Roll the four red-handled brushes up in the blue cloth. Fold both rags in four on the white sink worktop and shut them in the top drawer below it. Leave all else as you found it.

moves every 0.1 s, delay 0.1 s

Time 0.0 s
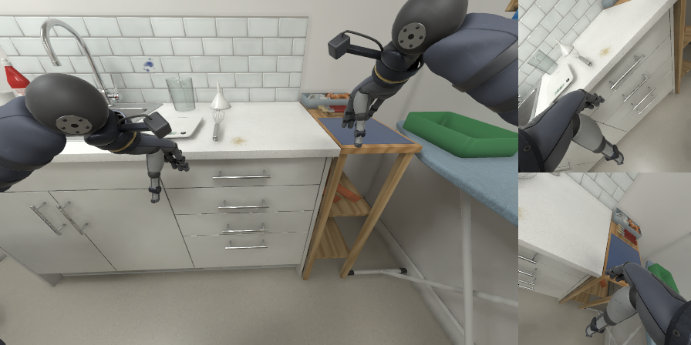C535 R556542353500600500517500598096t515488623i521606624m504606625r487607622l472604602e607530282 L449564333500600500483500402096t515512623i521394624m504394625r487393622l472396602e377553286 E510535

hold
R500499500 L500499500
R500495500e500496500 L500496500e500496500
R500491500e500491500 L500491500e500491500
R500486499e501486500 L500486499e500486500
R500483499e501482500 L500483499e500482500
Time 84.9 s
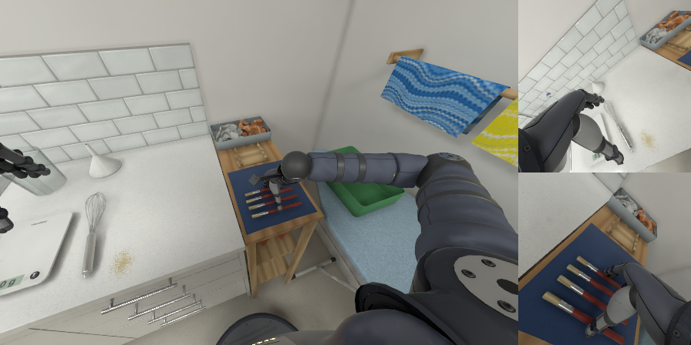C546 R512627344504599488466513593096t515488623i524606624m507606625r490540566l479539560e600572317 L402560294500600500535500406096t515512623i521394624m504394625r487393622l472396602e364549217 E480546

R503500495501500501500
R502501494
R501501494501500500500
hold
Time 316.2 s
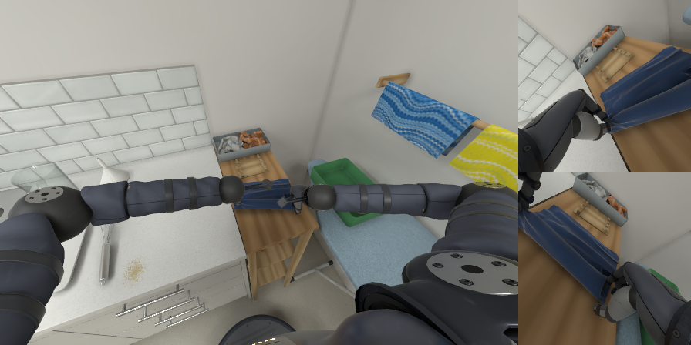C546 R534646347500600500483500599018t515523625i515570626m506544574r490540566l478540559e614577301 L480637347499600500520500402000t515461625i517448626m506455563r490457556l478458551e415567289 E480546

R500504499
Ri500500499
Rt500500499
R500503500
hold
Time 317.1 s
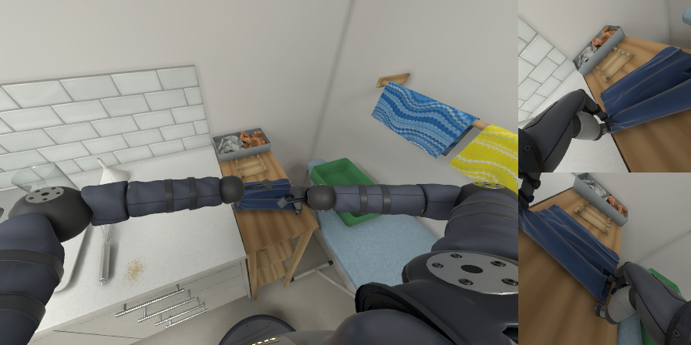C546 R534647347500600500483500599017t515524624i515568625m506544574r490540566l479540559e614577301 L480637347499600500520500402000t515461625i517448626m506455563r490457556l478458551e415567289 E480546

Rt501517495i502485495m500500497r500500497l500500498
R500501500t501511497i501490497m500500497r500500497l500500498
R500502500t500509497m500500497r500500497l500501498
Rt500510497i501491497m500500497r500500497l501501498
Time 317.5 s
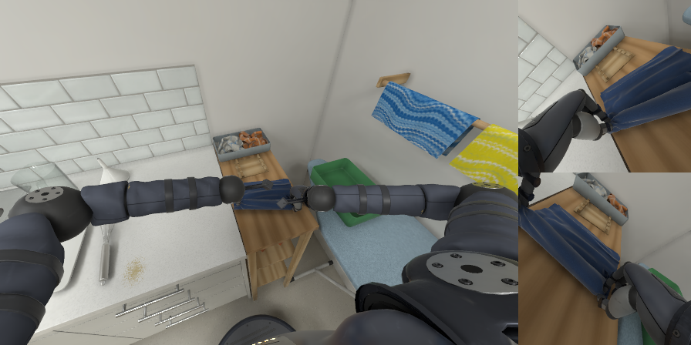C546 R534647347500600500483500599000t517540621i517555622m506544569r490540561l479540555e614577301 L480637347499600500520500402000t515461625i517448626m506455563r490457556l478458551e415567289 E480546

Rt501511496i502489496m500500497r500500497l500501498
R500503500t501512496m500500497l500501498
Ri502488496m500500497r499501498l500500498
Rl500501498
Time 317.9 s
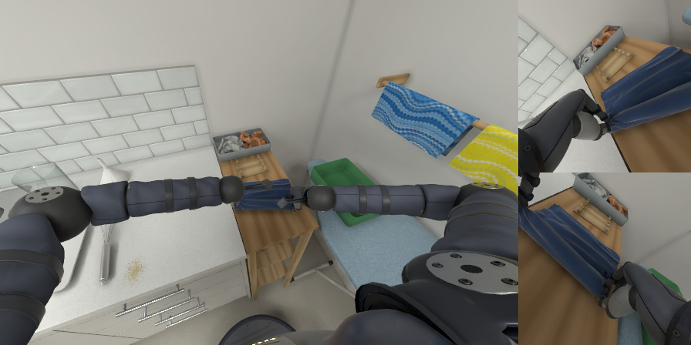C546 R534647347500600501483499599000t517540621i518555622m506544566r491540558l479541553e614577301 L480637347499600500520500402000t515461625i517448626m506455563r490457556l478458551e415567289 E480546

Rt500513495i501487495m500501498
R500503500r500501499
Rt501514495
Rr500502499
hold
R501503501i502486495
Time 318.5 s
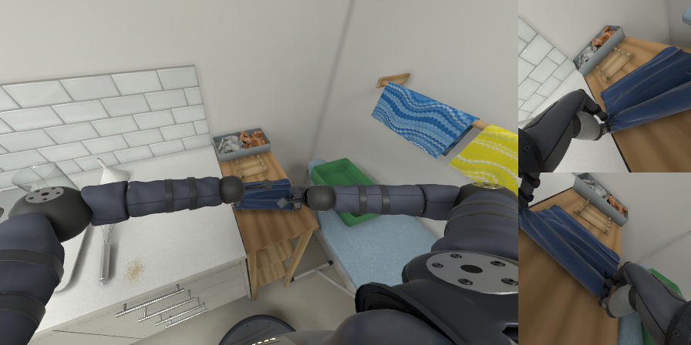C546 R534647347500600501483499599000t516540622i517554623m507545563r490543556l478542551e614577302 L480637347499600500520500402000t515461625i517448626m506455563r490457556l478458551e415567289 E480546

hold
Rt501515494
R501503501t501516494
Ri502486494
Ri503486494
hold
R501502501
hold
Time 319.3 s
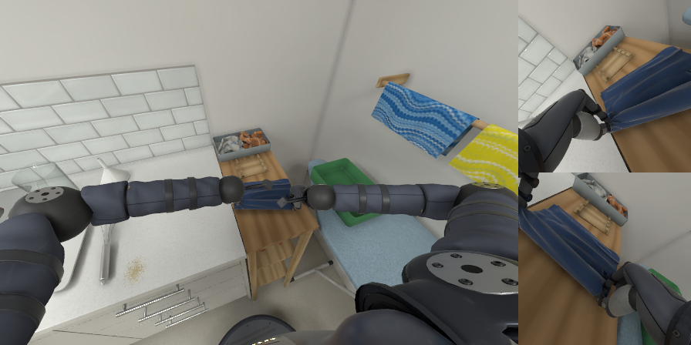C546 R534647347500600501483499599000t517539623i518554624m507545563r490543556l478542551e614577302 L480637347499600500520500402000t515461625i517448626m506455563r490457556l478458551e415567289 E480546

hold
R499499501
R499498501500499500500
R499496502500498500500
R500494502
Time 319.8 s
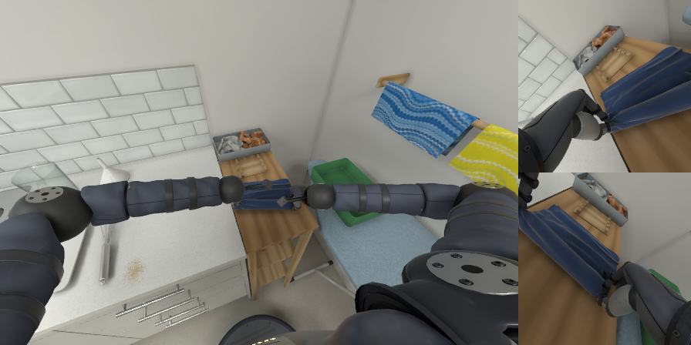C546 R534647347500600500483500598000t517540623i519554624m507545563r490543556l478542551e614577301 L480637347499600500520500402000t515461625i517448626m506455563r490457556l478458551e415567289 E480546

R499493501500499500500
R499493501500498500500
R500494502
R500495502
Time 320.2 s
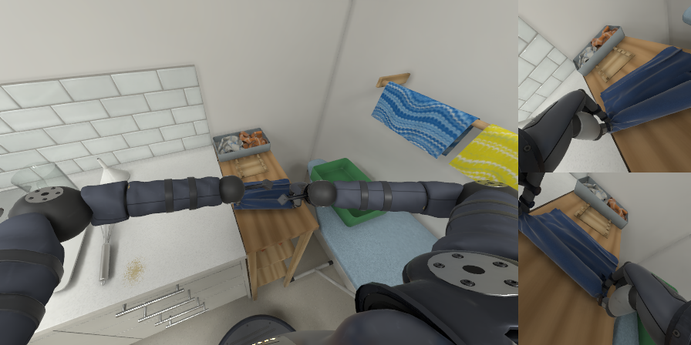C546 R534644348500600500480500598000t517540623i519554624m507545563r490543556l478542551e614576302 L480637347499600500520500402000t515461625i517448626m506455563r490457556l478458551e415567289 E480546

hold
hold
hold
R499498501499499500500
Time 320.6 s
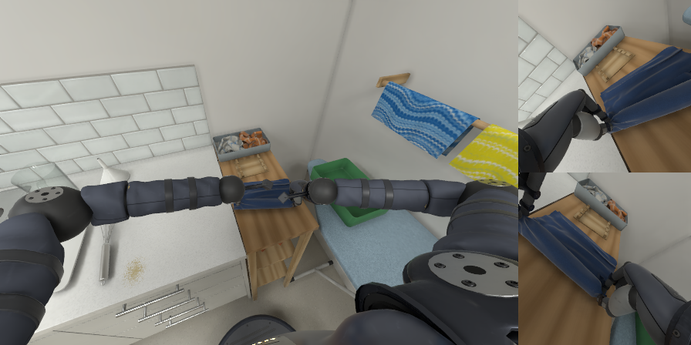C546 R534643349500600500480500598000t517540623i519554624m507545563r490543556l478542551e615575301 L480637347499600500520500402000t515461625i517448626m506455563r490457556l478458551e415567289 E480546

R499497503499498500500
R499496505500498500500
R499496504500498500500
R498495505500498500500 L500500500500501500500
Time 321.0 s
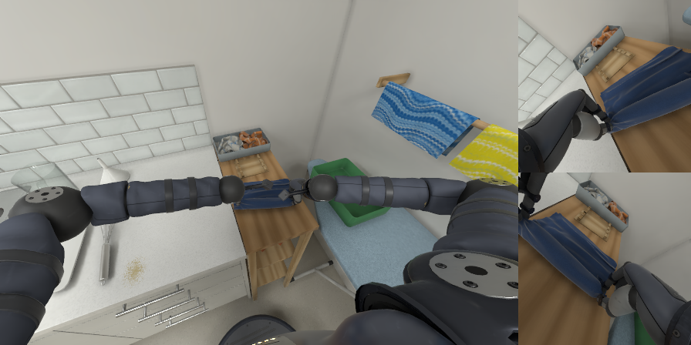C546 R533641350500600499477501597000t517540623i519554624m507545563r490543556l478542551e614575302 L480637347499600500520500402000t515461625i517448626m506455563r490457556l478458551e415567289 E480546

R498495506500498501500
R498495506500497501500 L499500501
R498495507500496500500i501485493
R498496508500496500500 L500500500500501500500
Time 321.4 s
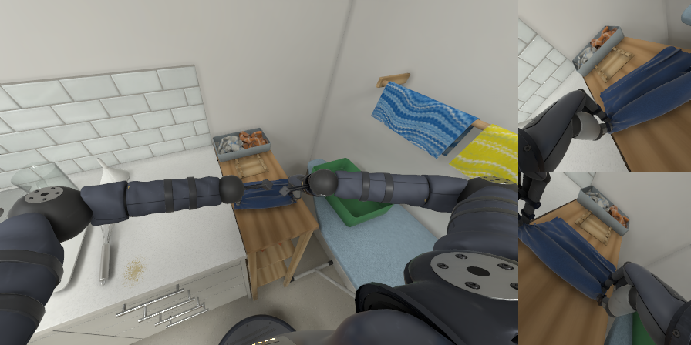C546 R532639353500600499473501596000t517540623i519554624m507545563r490543556l478542551e614574302 L480638347499600500520500402000t515461625i517448626m506455563r490457556l478458551e415567289 E480546

R497497509500496500500 L500501500
R497498509500496500500
R497498509500497500500
R497499508500497500500 L500500500500501499500
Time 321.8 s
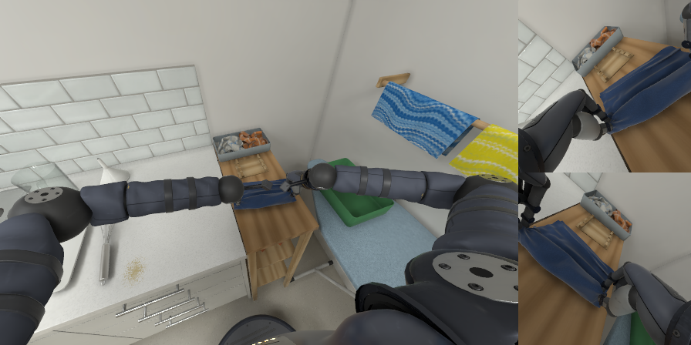C546 R531638356500600499468501595000t515541622i520554624m507545563r490543556l478542551e614574303 L480638347499600500519500402000t515461625i517448626m506455563r490457556l478458551e415567289 E480546

R498499508501497500500
R498499507 L499500500
R498499506500498500500
R498500505500498500500 L500500501
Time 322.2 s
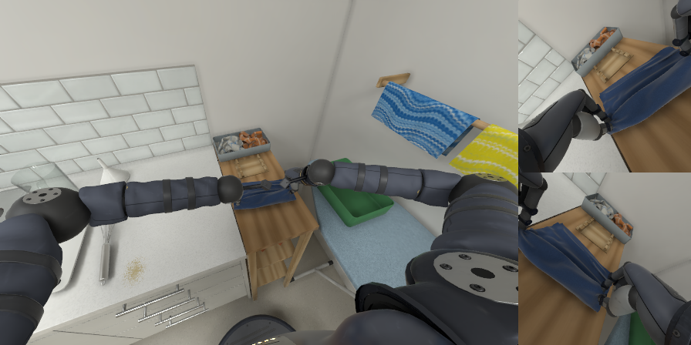C546 R530638360500600500465500594000t515541622i520554624m507545563r490543556l478542551e613574304 L480638347500600500518500402000t515461625i517448626m506455563r490457556l478458551e414567289 E480546

R498500505500498500500
L500500500500501500500
hold
hold
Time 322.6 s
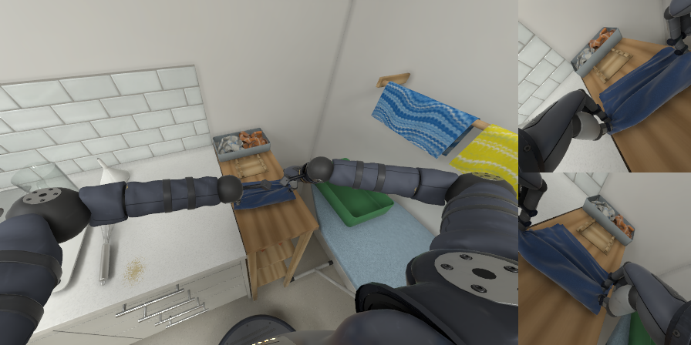C546 R530638361500600499462500593000t515541622i520554624m507545563r490543556l478542551e612574305 L480638347500600500517500401000t515461625i517448626m506455563r490457556l478458551e414567288 E480546

hold
R500500502 L499499502
R499500504 L498500504
R498500505 L498500506
R498500506 L498500506
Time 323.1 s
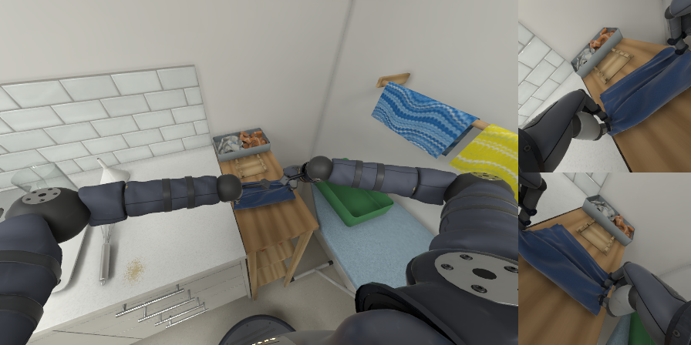C546 R529638363500600500462500593000t515541622i520554624m507545563r490543556l478542551e611575306 L480638349500600500517500401000t515461625i517448626m506455563r490457556l478458551e414567289 E480546

R498500506 L498500506
R498500506 L498500506500501500500
R498500507 L498500507
R498500508 L497500508
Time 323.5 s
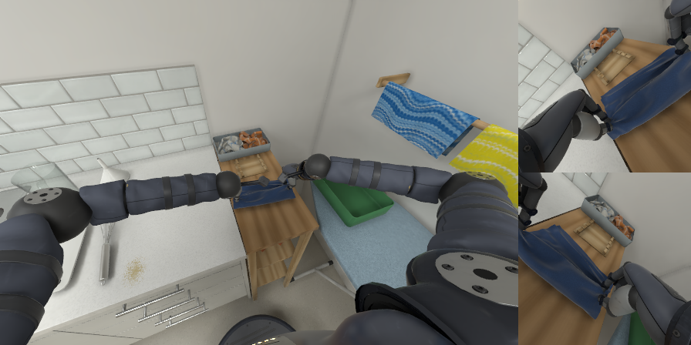C546 R529638365500600499462500593000t515541622i520554624m507545563r490543556l478542551e610575307 L479638351500600500516500401000t515461625i517448626m506455563r490457556l478458551e414567289 E480546

R498501508 L497501508
R497502508t503515494 L497502508
R497502508 L497503508
R497503508 L497503508
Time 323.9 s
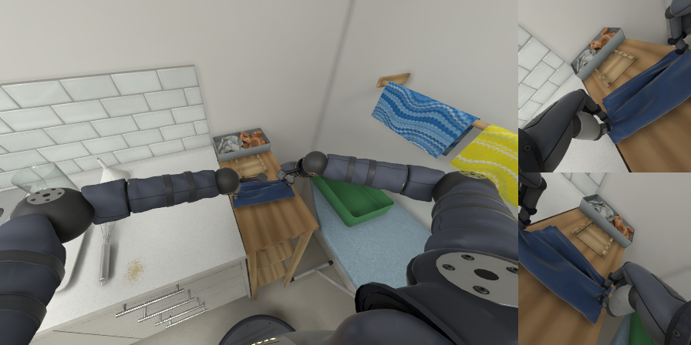C546 R528639369500600499462500593000t515541622i520554624m507545563r490543556l478542551e608576308 L478639355500600500516500401000t515461625i517448626m506455563r490457556l478458551e415568289 E480546

R497503508 L497503508
R497503507 L497503508
R498504506 L497504507e504499502
R498505506 L498504506
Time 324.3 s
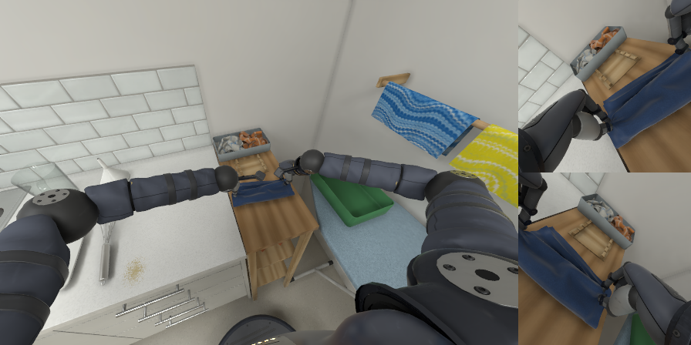C546 R527640372500600499462500593000t515541622i520554624m507545563r490543556l478542551e606578310 L476640358500600500516500401000t515461625i517448626m506455563r490457556l478458551e416569289 E480546

R498505505 L498504505
R498505504 L498505504
R499505503 L498505504
R499504503 L498505504
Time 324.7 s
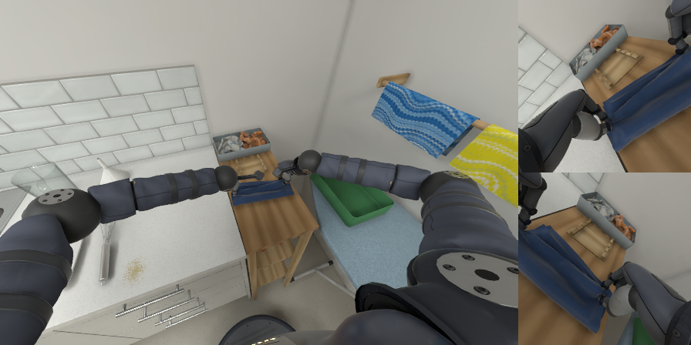C546 R526642374500600499462500593000t515541622i520554624m507545563r490543556l478542551e604579311 L475642361500600500516500401000t515461625i517448626m506455563r490457556l478458551e417569289 E480546

R498504503 L499504503
R499504503 L499503503
L499502502
hold
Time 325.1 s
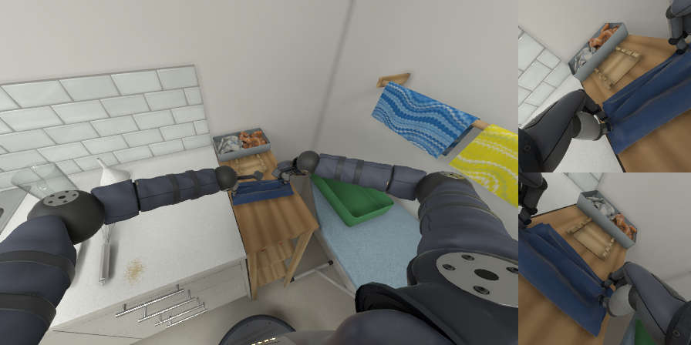C546 R525644375500600499462500593000t515541622i520554624m507545563r490543556l478542551e603580312 L475644362500600500516500401000t515461625i517448626m506455563r490457556l478458551e418570289 E480546

R499500500
hold
R500499500 L500499500
R500496498e502495501 L501496499
R500492497501501500500 L501493497500501501500
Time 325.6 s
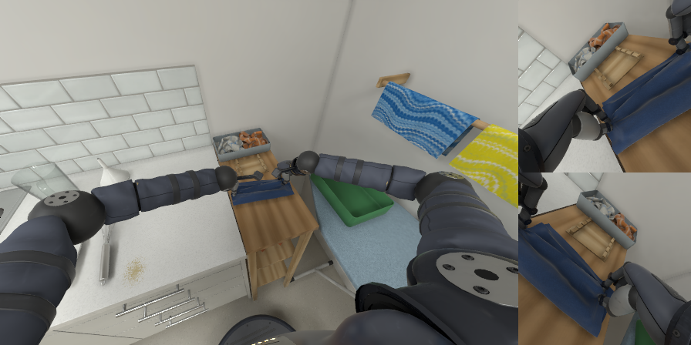C546 R525644375500600500462500593000t515541622i520554624m507545563r490543556l478542551e603580312 L475644362500600500516500401000t515461625i517448626m506455563r490457556l478458551e418570290 E480546

R501490496 L501491495
R501490496 L502491495
R501491494 L503491494
R502492492 L503492492
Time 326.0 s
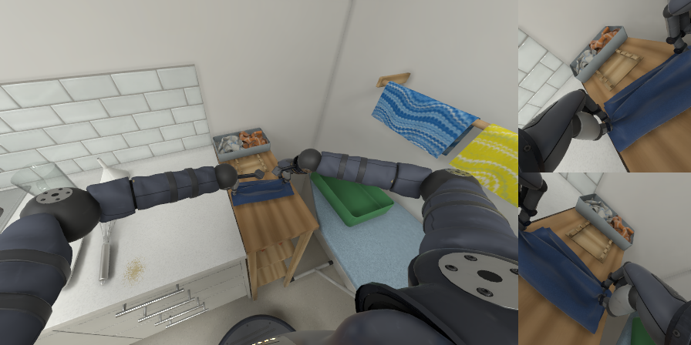C546 R526640374500600501463499593000t515542622i520554624m507545563r490543556l478542551e604578312 L476640360499600500515500401000t515461625i517448626m506455563r490457556l478458551e417568290 E480546

R503493490 L503493490
R504494489 L504494488
R505495487 L504494487e496494499
R505495486 L505495486e496494499
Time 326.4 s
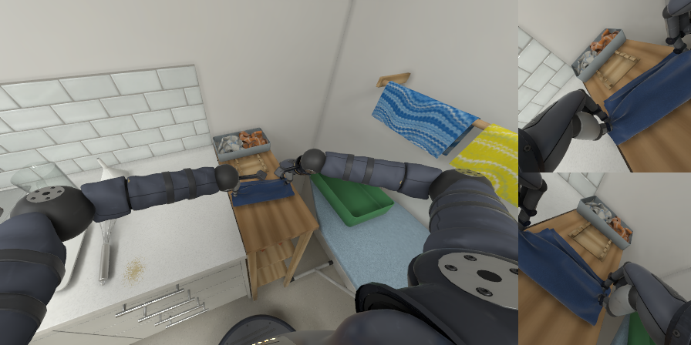C546 R527637369500600500463499593000t515542622i520554624m507545563r490543556l478542551e607576310 L477637356499600500515500401000t515461625i517448626m506455563r490457556l478458551e416567289 E480546

R505496485 L505497485e496495499
R505498485 L505498484
R506499484 L505498484
R506500484 L506500484
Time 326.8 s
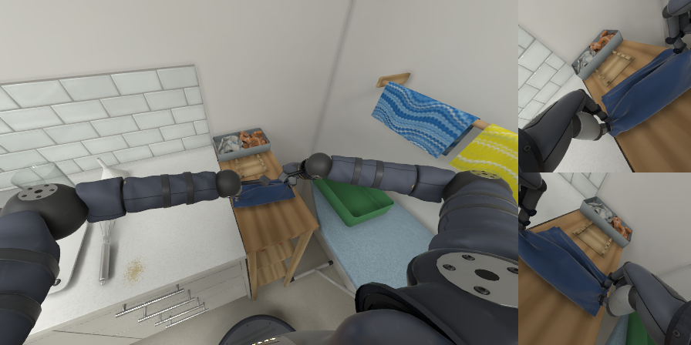C546 R529636363500600501463499593000t515542622i520554624m507545563r490543556l478542551e611574307 L479636349499600500515500401000t515461625i517448626m506455563r490457556l478458551e414565289 E480546

R506500484 L506501484
R505501484 L506502485
R505504485 L505504485
R504506486 L505506486
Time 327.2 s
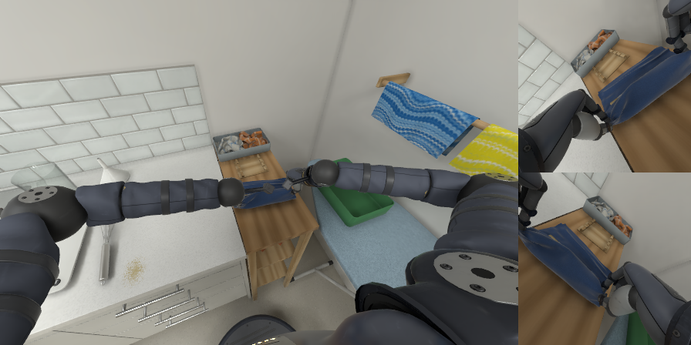C546 R532636356500600501463499593000t515542622i520554624m507545563r490543556l478542551e614572303 L482636343499600500515500401000t515461625i517448626m506455563r490457556l478458551e414566289 E480546

R504507487 L504506487
R504507488 L504506488
R504506490 L503507489
R504507491 L503507490e501502500
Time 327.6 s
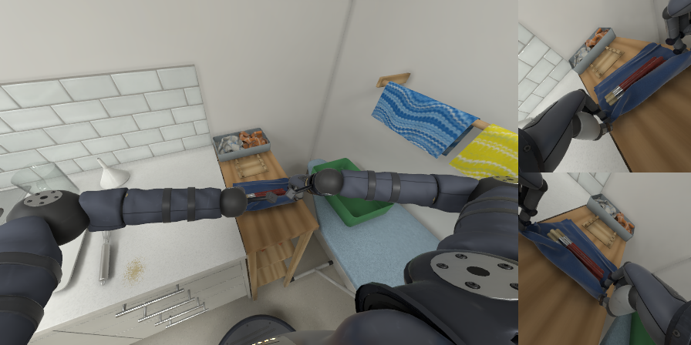C546 R534639351500600501463499593000t515542622i520554624m507545563r490543556l478542551e617572300 L484639337499600500515500401000t515461625i517448626m506455563r490457556l478458551e414568288 E480546

R503507491 L503507491
R502507492 L503507493
R502507493 L503507493
R502506494 L502506494
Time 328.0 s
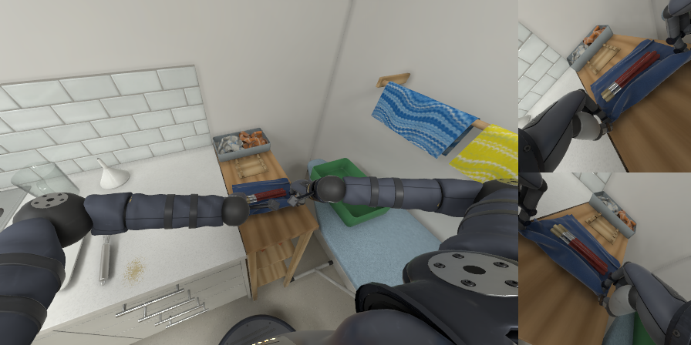C546 R535642347500600500463499593000t515542622i520554624m507545563r490543556l478542551e618572299 L485642334499600500515500401000t515461625i517448626m506455563r490457556l478458551e414570288 E480546

R501504496 L501504496
hold
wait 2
Rt502512495i499487494m500500501r500500501l500500501 Lt502476490i504522490m500500501r500500501
Rt502501499i498497498m500499505r500498503 Lt501490495i501508496m500501505r500501502l500500502
